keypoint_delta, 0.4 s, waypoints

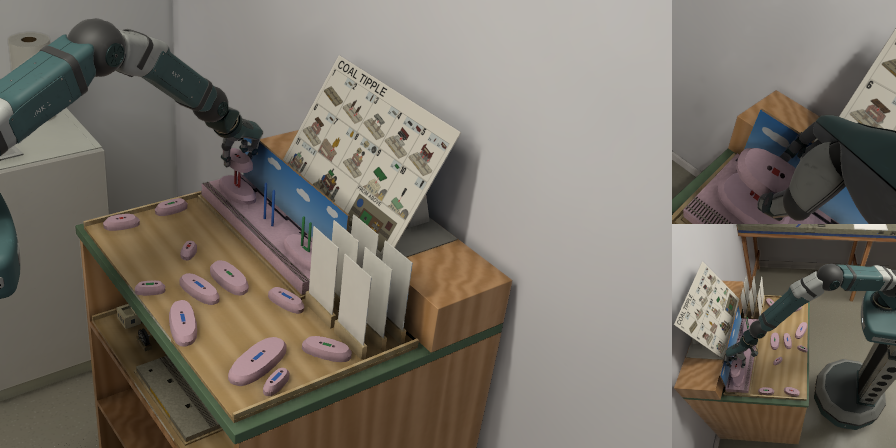R -146 1017 1851, -14 96 23, 81 -3 59, 30, tips 15 14 124, 15 72 125, 6 45 63. Camera 1161, 4 54 84, 100 -7 0

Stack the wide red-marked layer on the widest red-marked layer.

R503509500504497511481500491t502520497i502482496m500499500
